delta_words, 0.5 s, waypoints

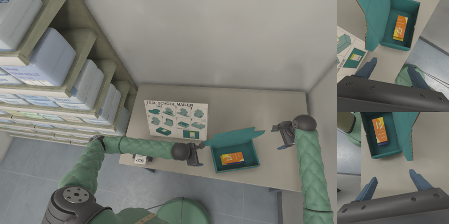R 372 1100 308, -26 97 -1, -12 -2 99, 88. L -42 1112 237, 37 93 8, 14 3 -99, 84. Base. Camera 1325, -17 89 42, 98 19 0

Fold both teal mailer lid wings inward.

R left 42 down 29 away 60 tipnear 1 tipleft 3 L right 15 down 16 away 86 tipnear 1 tipright 10 B500500499
